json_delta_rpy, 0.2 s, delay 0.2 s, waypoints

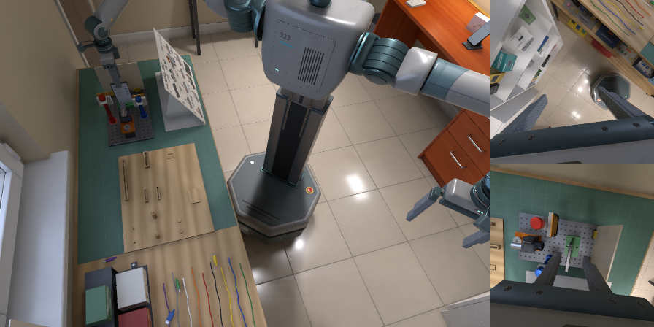R 250 -762 937, 0 0 -100, -71 -71 0, 54. L 433 532 1218, 0 0 -100, 0 -100 0, 128. Base. Camera 930 214 1928, -49 -23 -84, -48 87 5

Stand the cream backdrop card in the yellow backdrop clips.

{"right": {"position": {"x": -0.8, "y": 0.2, "z": -29.0}, "rotation": {"roll": 0.0, "pitch": -0.1, "yaw": -0.5}}, "left": {"position": {"x": 0.6, "y": -1.3, "z": -0.3}}, "base": {"forward": 0.1, "left": 0.1, "turn_left": 0.0}}
